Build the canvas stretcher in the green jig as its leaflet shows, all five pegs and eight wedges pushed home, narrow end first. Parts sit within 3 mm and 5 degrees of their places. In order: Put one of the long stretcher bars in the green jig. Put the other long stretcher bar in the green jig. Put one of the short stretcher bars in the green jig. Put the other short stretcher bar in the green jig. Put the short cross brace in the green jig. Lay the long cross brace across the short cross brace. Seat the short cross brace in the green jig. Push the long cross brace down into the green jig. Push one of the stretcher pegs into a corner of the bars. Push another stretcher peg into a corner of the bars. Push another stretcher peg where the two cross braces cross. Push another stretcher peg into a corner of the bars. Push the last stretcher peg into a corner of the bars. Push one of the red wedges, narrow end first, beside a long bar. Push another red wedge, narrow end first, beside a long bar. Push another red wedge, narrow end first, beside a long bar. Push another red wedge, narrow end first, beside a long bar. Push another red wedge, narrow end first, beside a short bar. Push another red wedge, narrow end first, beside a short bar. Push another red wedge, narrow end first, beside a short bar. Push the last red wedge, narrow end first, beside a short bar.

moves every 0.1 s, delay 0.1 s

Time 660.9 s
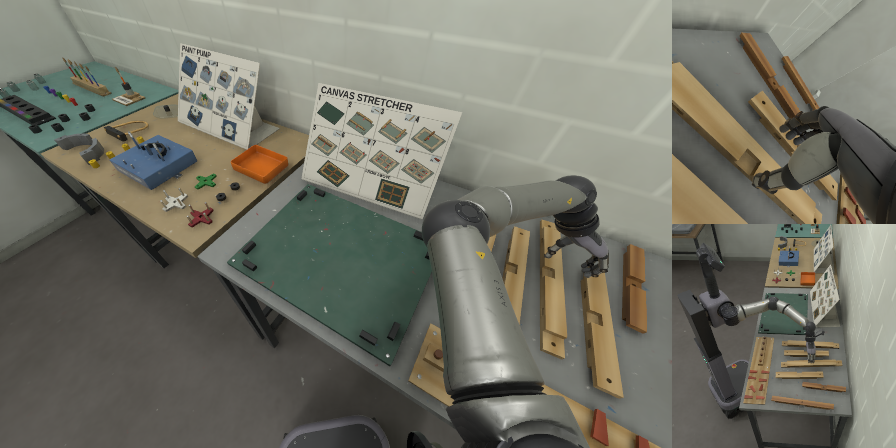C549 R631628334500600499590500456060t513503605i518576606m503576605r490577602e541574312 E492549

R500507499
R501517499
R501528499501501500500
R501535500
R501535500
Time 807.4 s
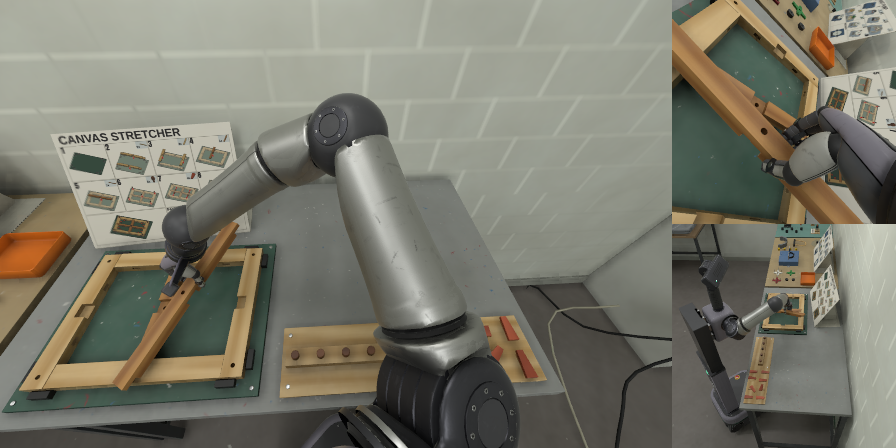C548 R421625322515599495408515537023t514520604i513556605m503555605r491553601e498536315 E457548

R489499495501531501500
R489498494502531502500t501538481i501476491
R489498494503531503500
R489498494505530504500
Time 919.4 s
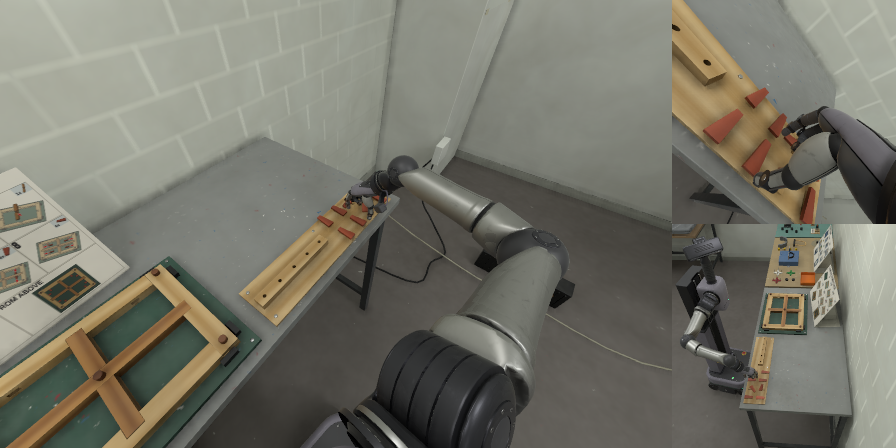C548 R515634385500600500420500560039t512504605i512574606m505537562r492533555e574584310 E457548

hold
R500499501500504500500
R502499504500510500500
R504500510501520500500
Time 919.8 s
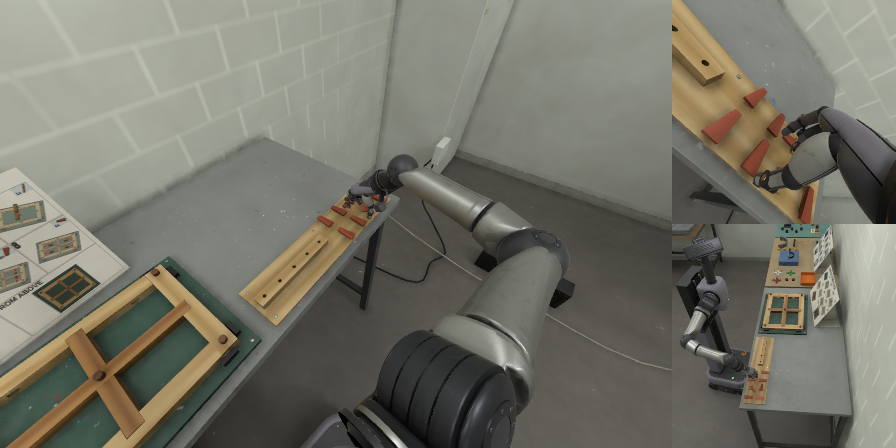C548 R515633385500600500421500562039t512504605i512574606m505537562r492533555e574584310 E457548

R507500517501529500500
R510500523501539500500
R511500526501545501500
R511500527502546501500
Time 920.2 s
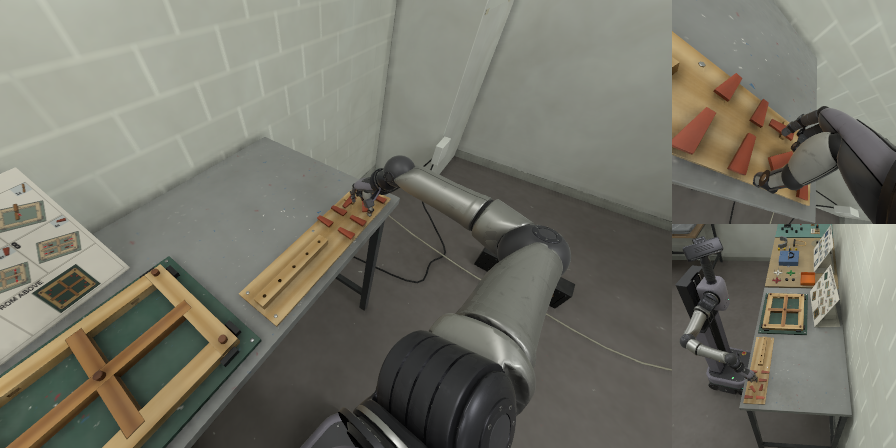C548 R518634391500600500451500587039t512504605i512574606m505537562r492533555e573581311 E457548

R510499525503543501500
R508499520502534500500
R506499514502524500500
R503499507501514500500
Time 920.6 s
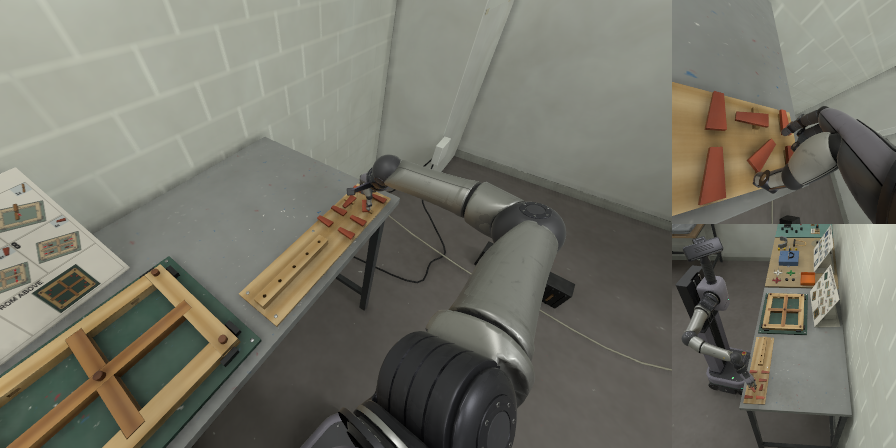C548 R521634398500600502489498599039t512504605i512574606m505537562r492533555e569574316 E457548

R502499503
hold
hold
hold
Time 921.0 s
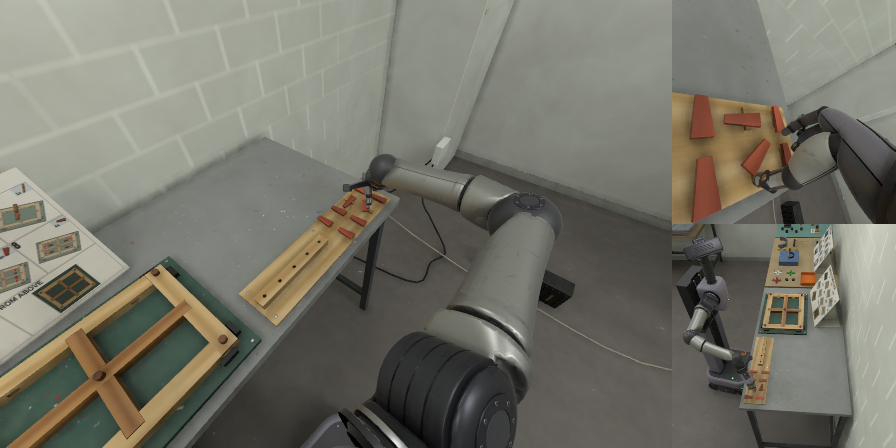C548 R522634399500600502495498600039t512504605i512574606m505537562r492533555e568572317 E457548

hold
R499509499500501500500
R498518498
R498523498
R498522499
R499515499
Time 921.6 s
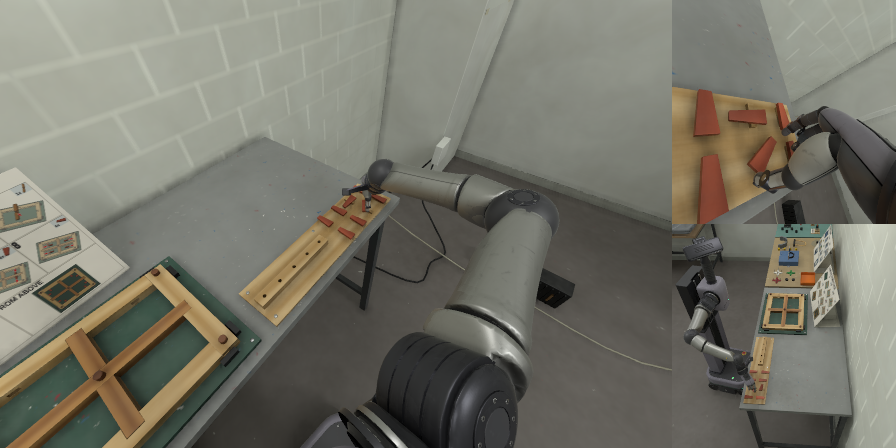C548 R521639399500600502495498600039t512504605i512574606m505537562r492533555e565571318 E457548

hold
hold
hold
hold
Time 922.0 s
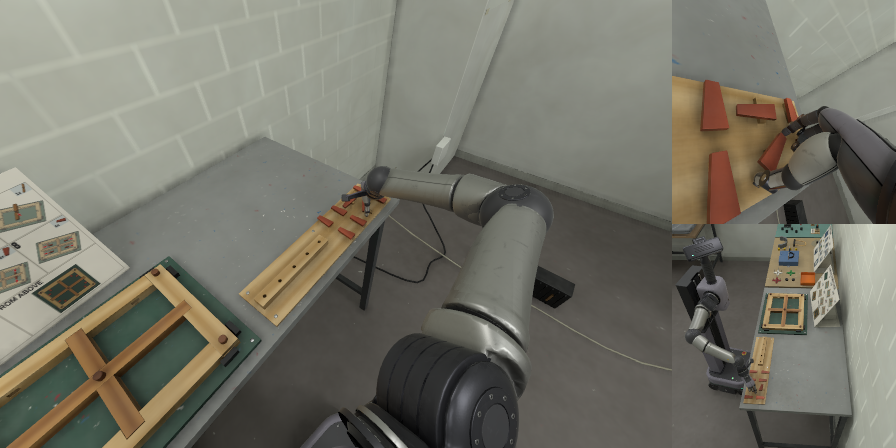C548 R521642399500600502496498600039t512504605i512574606m505537562r492533555e564570319 E457548

Rt500503500i500497500
hold
Rt500504500i500496500
Rt500503500i500496500
Rt500503500i500496500
Rt500503500i500496500
Rt500499500i501500500
Rt501503500i501497500m500500499r500501499
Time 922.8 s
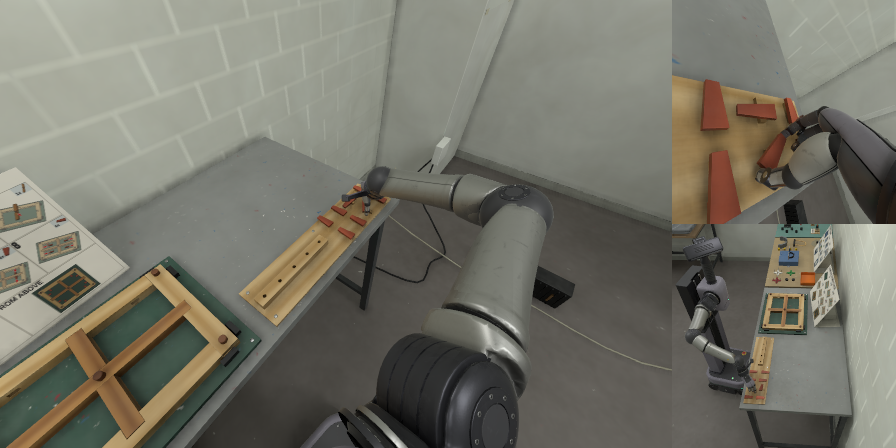C548 R521642399500600502496498600032t512508605i512569606m505537562r492533555e564570319 E457548

Rm500500498r500500498
Rt500504500i500496500m500500497
Rt500504500i500496500r500500498
Rm500500498
Rr500501498
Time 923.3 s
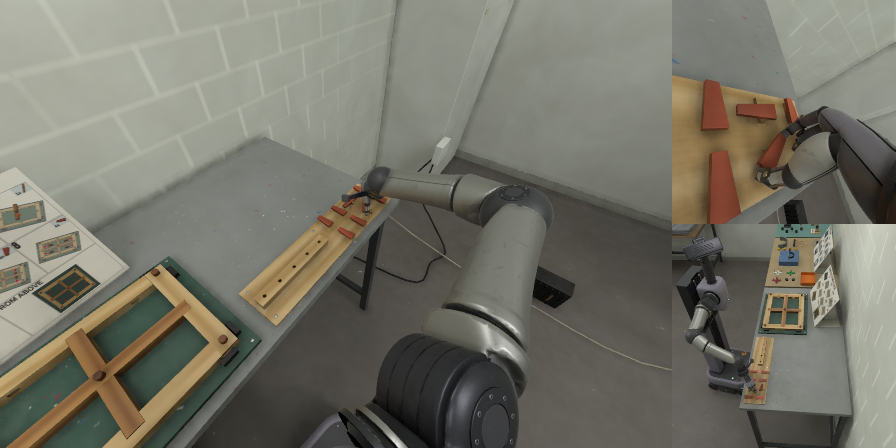C548 R521642399500600502496498600031t513509605i513568606m505537558r492534552e564570319 E457548

Rm500500499
R499497499
R499495499
R499493499
R500492499
R500493499
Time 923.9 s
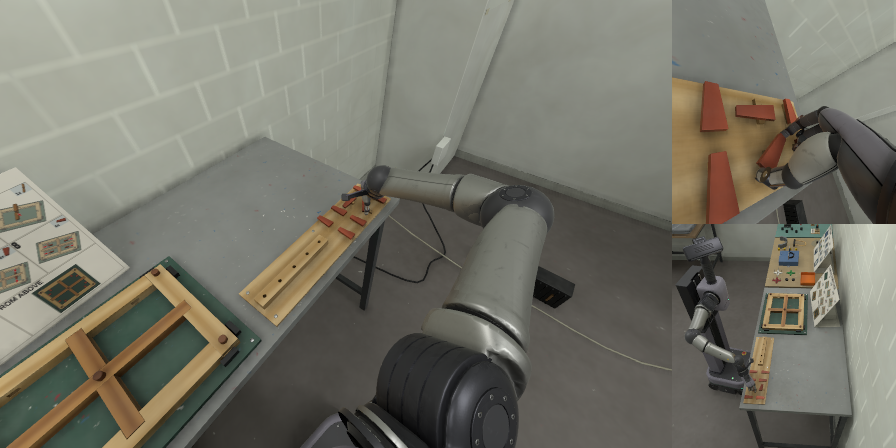C548 R521641399500600502496498600031t513509605i513568606m505537558r492535551e565570318 E457548

hold
hold
hold
hold
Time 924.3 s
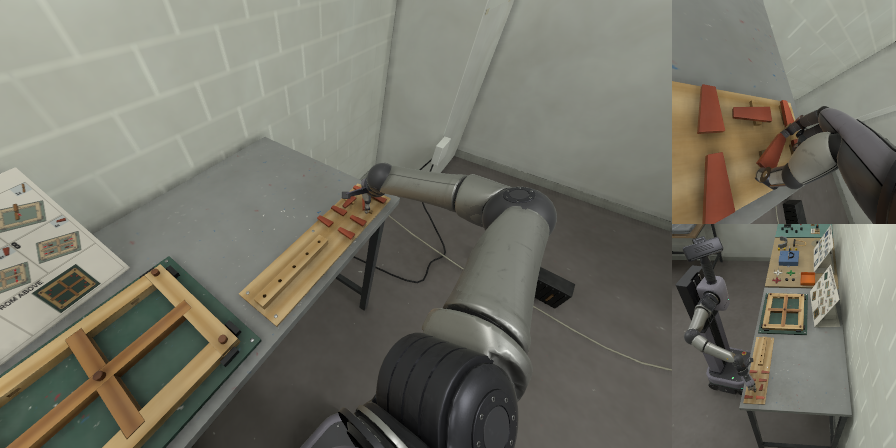C548 R521640399500600502496498600031t513509605i513568606m505537558r492535551e566571318 E457548

R500499499500495500500
R500499498500489501500
R502499497500479501500
R503499496500470501500
R503499495499462501500
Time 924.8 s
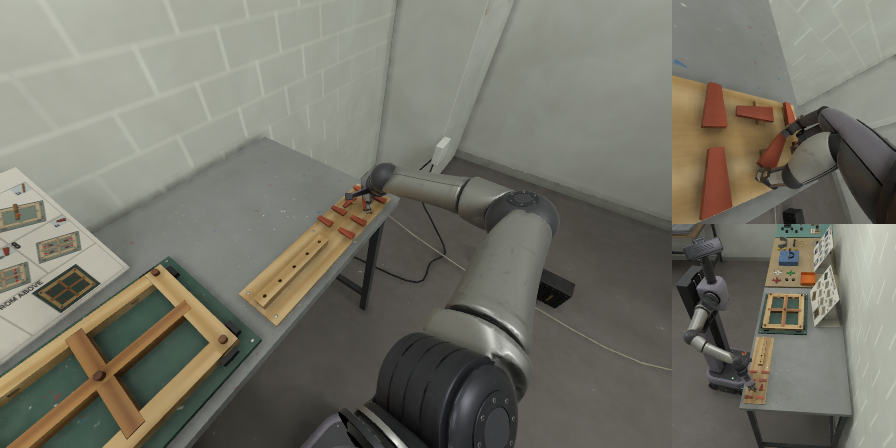C548 R521640399499600502482498598031t513509605i513568606m505537558r492535551e568574316 E457548

R503499494499458501500
R503498495500457501500
R503498496500459502500
R502498497501466502500
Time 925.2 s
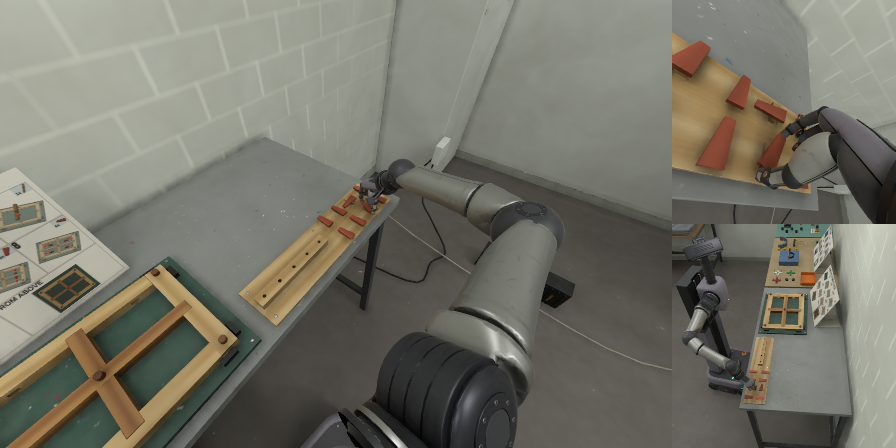C548 R523640397498600499441500581031t513509605i513568606m505537558r492535551e569574316 E457548

R501498498501474502500
R500501498501484501500
R499504498
R499505498
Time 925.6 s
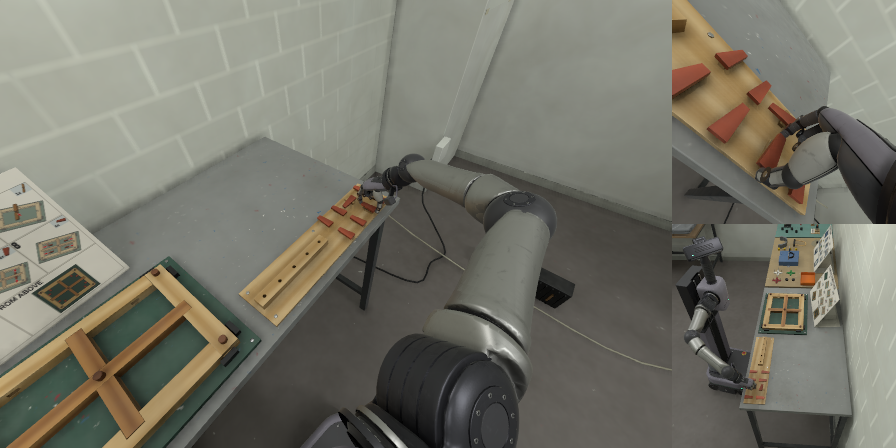C548 R523640397497600499423499563031t513509605i513568606m505537558r492535551e566572318 E457548

R499505499
hold
hold
hold
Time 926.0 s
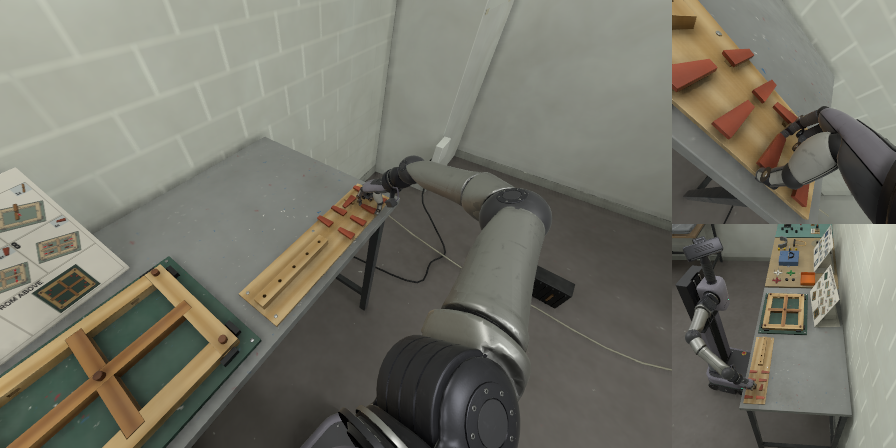C548 R523642397497600499421499561031t513509605i513568606m505537558r492535551e565572319 E457548

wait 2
Rt500501500i500499500
Rt500499500i500501500
Rt500498500i500502500
Rt500496500i500504500
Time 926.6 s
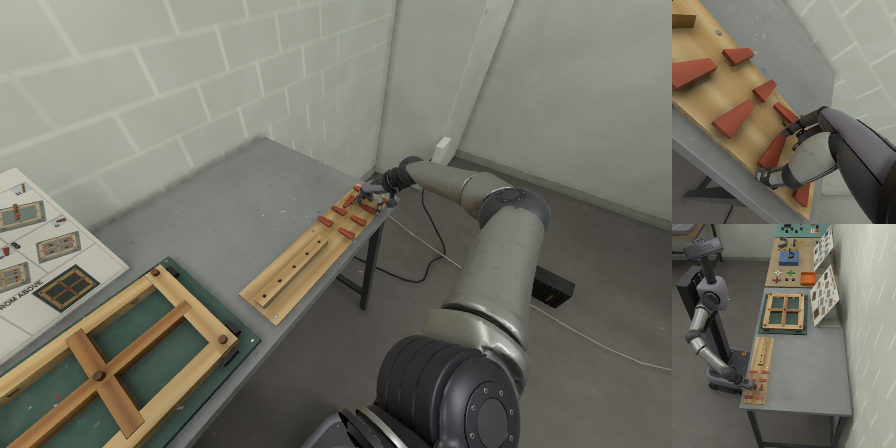C548 R523642397497600499421499561032t513508605i513569606m505537558r492535551e565572319 E457548

Rt500496500i500504500
Rt500498500i500504500m500500501r500500501
Rt500499500m500500503r500499503
R500498498m500500504
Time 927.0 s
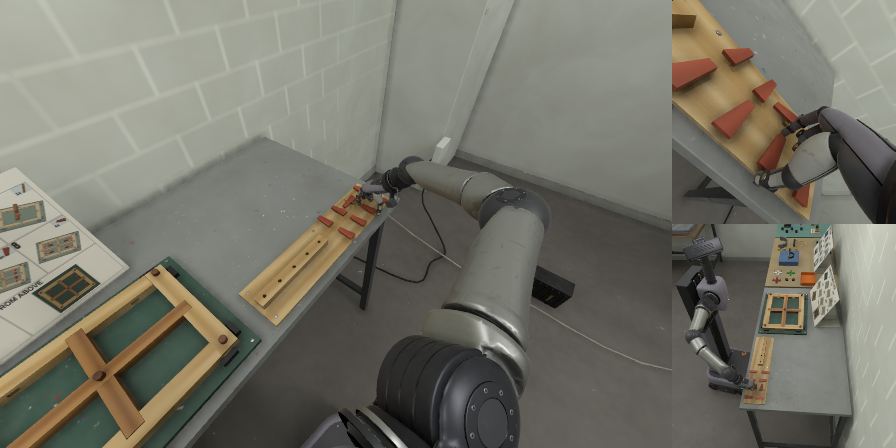C548 R523642397497600499421499561038t513505605i513573606m505537558r492535551e565572319 E457548

R500492498r500500503
R499484498r500500502
R499477499501500498500
R499475499501500497500
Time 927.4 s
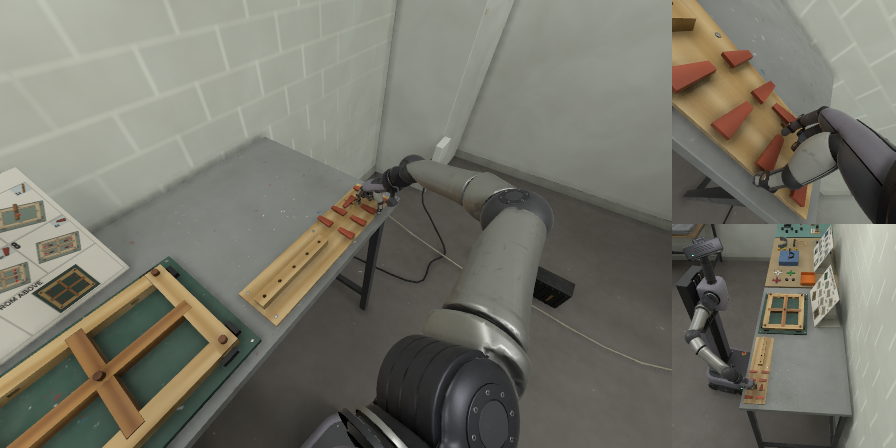C548 R523640396497600499421499561039t513504605i513574606m505537562r492534555e566572318 E457548

R499481499
R500489499501500498500
R500495499
hold
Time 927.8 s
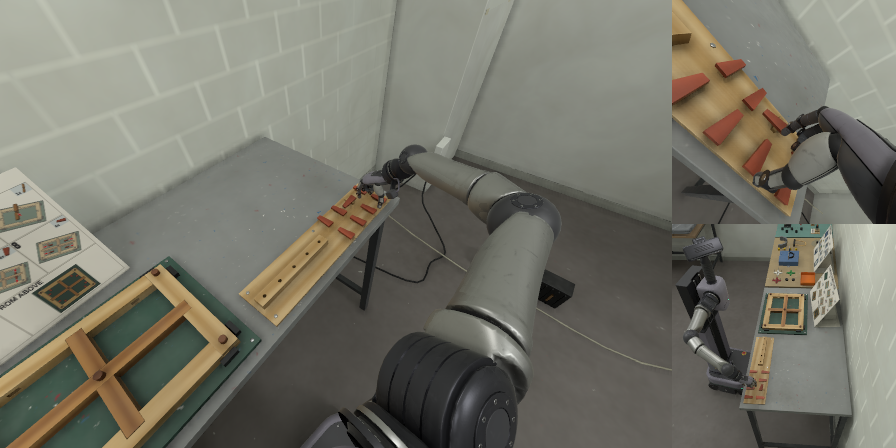C548 R523634397500600500421500561039t513504605i513574606m505537562r492534555e567572317 E457548

hold
hold
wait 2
R493499502500501501500t500507500i500494500
R485499505501502502500t500510500i500490500
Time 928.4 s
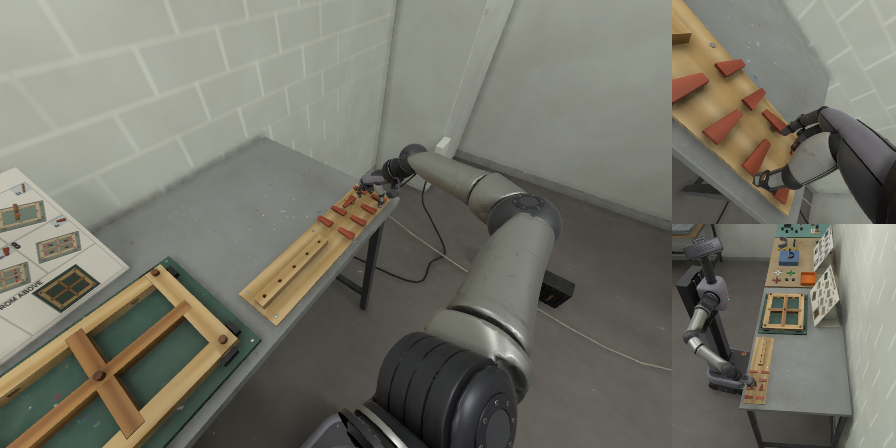C548 R523634397500600500421500561039t513504605i513574606m505537562r492534555e568573316 E457548

R472499512503504503500t500510500i500490500
R463500517504505504500t500509500i500489500
R463500517503506504500t500508500i500494500
R469501514503505504500t500501499i500494499
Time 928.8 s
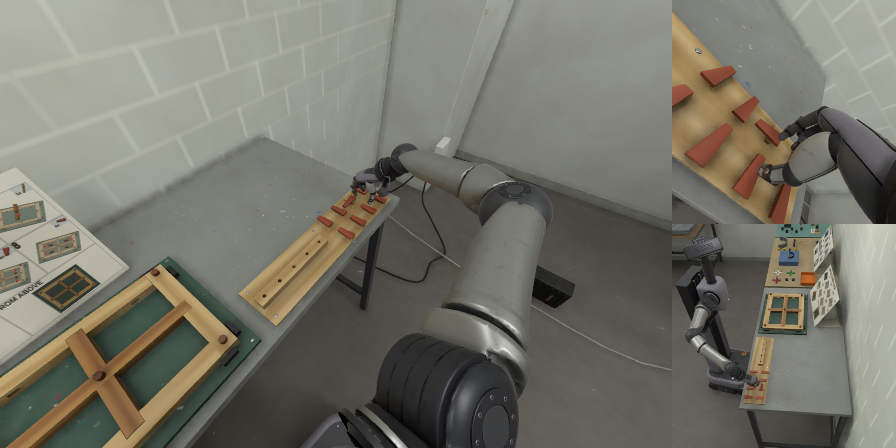C548 R515634401497600503423496564021t513516605i513561606m505537562r492534555e560567322 E457548

R480500508t501515496i502482495m500500499r500500498
Rt500503499i500495499m500500501r499500500
Rt501512497i502490497m500500499r500500499
Rt500495502i499509502m500500501r500500501
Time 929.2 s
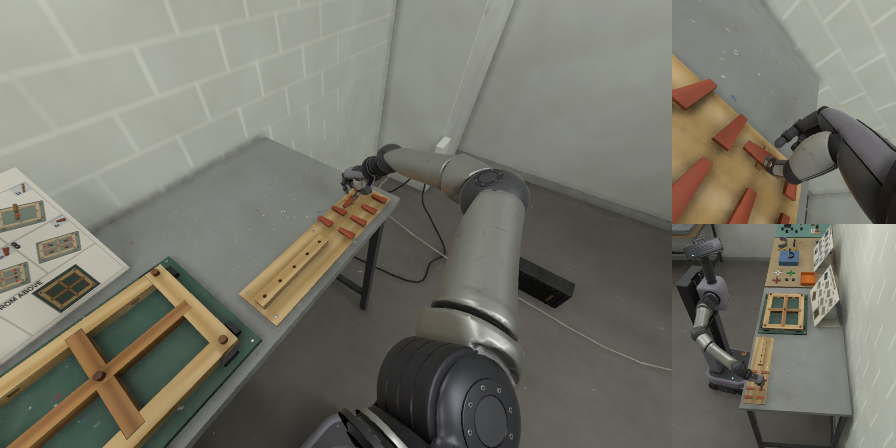C548 R509634404494600505426493566006t513525603i514550604m506537562r491534555e556566324 E457548

Rt499495502i499508502
Rt499493502
R500501499
R501508499
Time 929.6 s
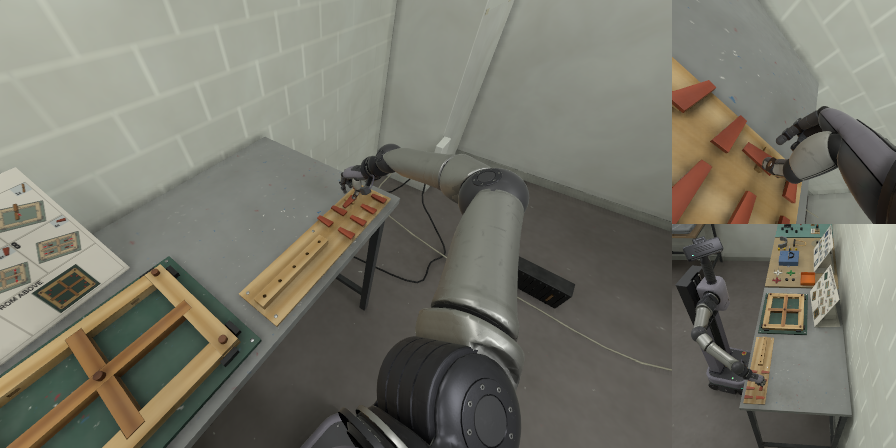C548 R509634404494600505426492566013t513521605i513557605m506537562r492534555e556566324 E457548

R502516500501499500500
R502520500
R501520500
R501514499
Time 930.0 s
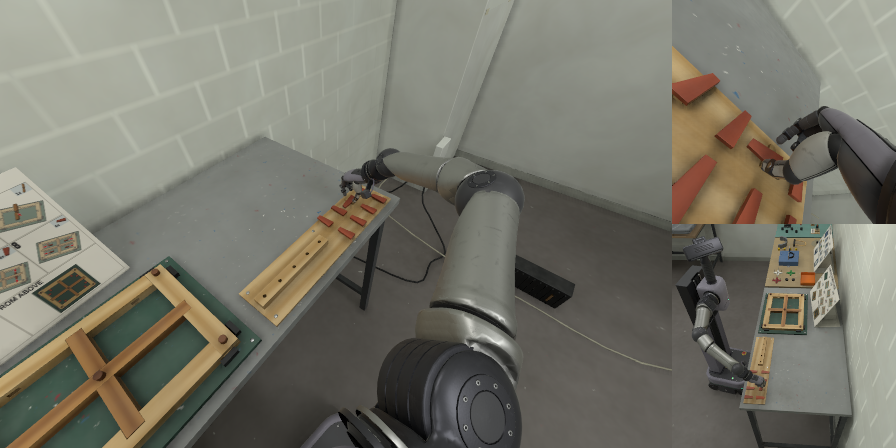C548 R509638404494600505425492566014t513520605i513558606m506537562r492534555e555568324 E457548

hold
hold
hold
hold
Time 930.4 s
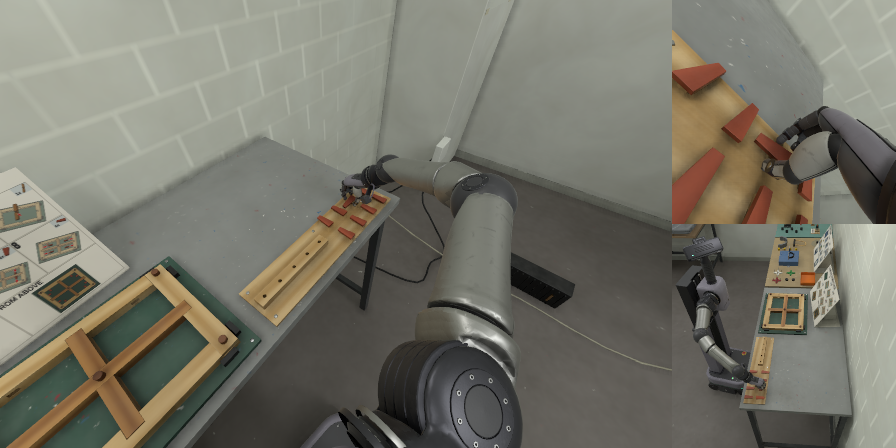C548 R509642404494600506425492566015t513520605i513558606m506537562r492534555e555570325 E457548

Rt500506500i500495500
Rt500507500i500494500
Ri500494500
Rt500505500i500493500
Rt500505500i501492500
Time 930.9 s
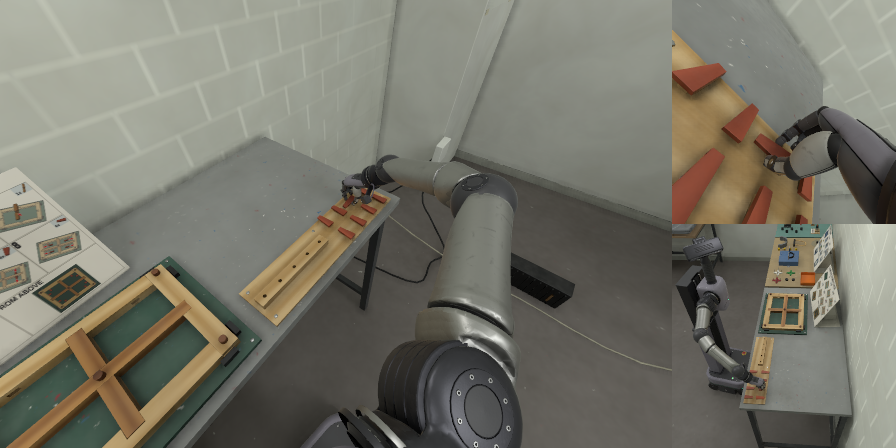C548 R509642404494600506425491566007t513526605i513555606m506537562r492534555e555570325 E457548

Rt500503499i501494498
Rt500504498i501493497m500500498r500500498
Ri501494497m500500497
Rr500500497
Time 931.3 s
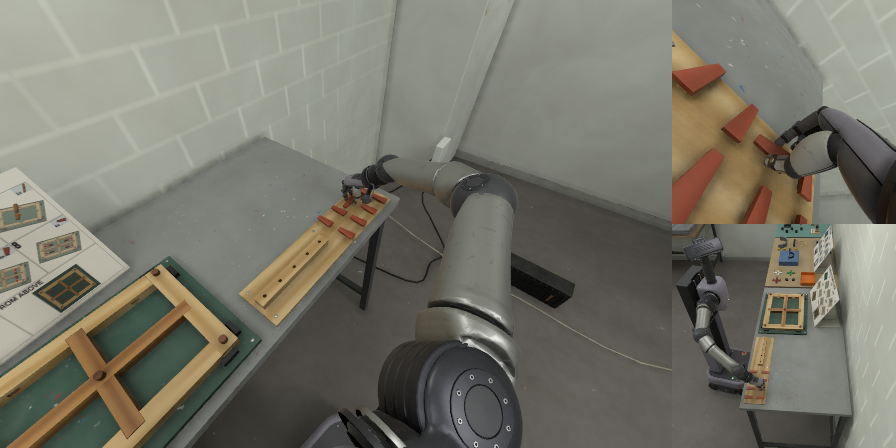C548 R509642404494600506425491566006t513526605i513553606m506537562r492534554e555570325 E457548

Ri501496499m500500497
hold
Rt501505499m500500498r500501499
hold
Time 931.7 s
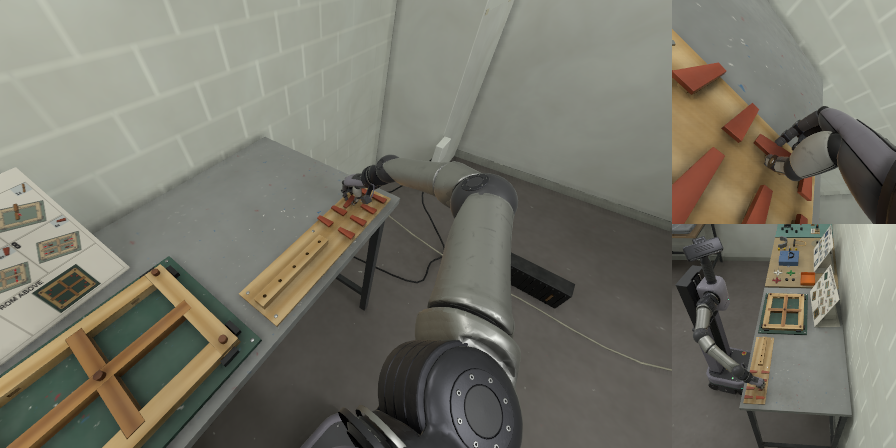C548 R509642404494600506425491566006t512526604i513553605m506537558r492534552e555570325 E457548

R499499499
R499495499
R499489499
R499478499
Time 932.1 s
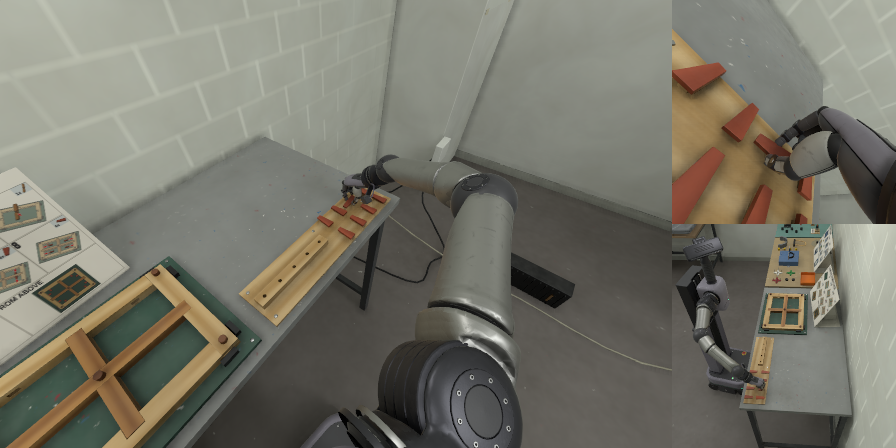C548 R509641404494600506425492566006t513526604i513553606m506537558r492535551e555569325 E457548

R499469499
R499467499
R499470498
R500479499
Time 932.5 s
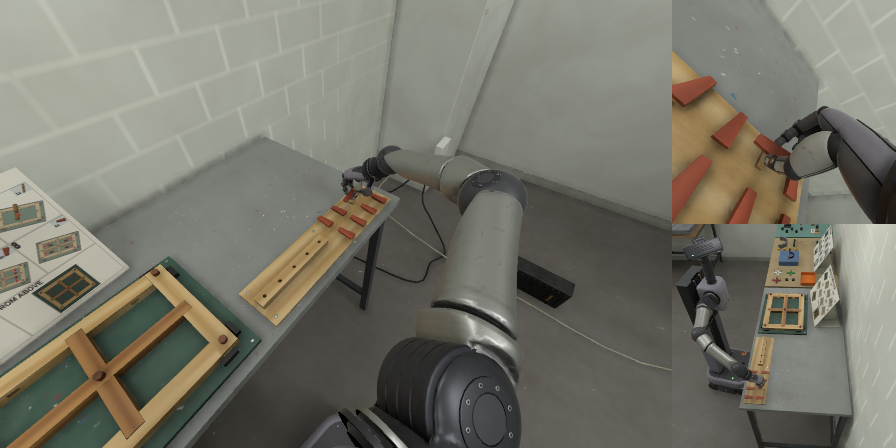C548 R509633404494600506425492566006t513526604i513553606m506537558r492535551e557566323 E457548

hold
R500494499
hold
hold
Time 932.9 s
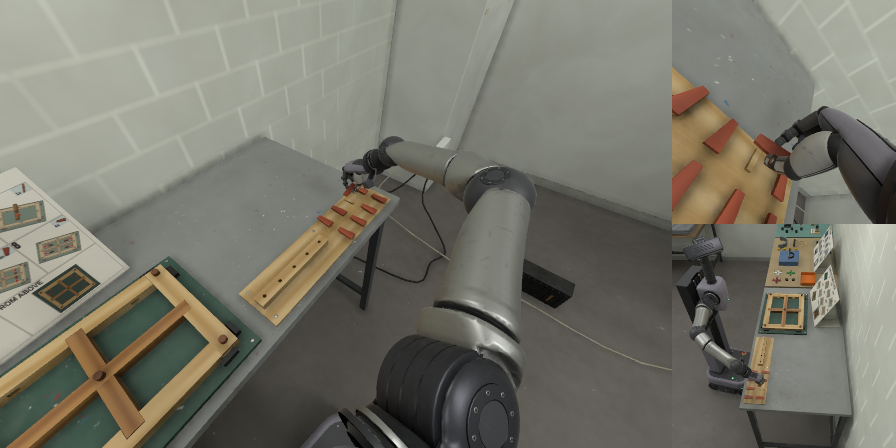C548 R509629404494600506425492566006t513526604i513553606m506537558r492535551e558565323 E457548

hold
hold
B505493500
B513482500
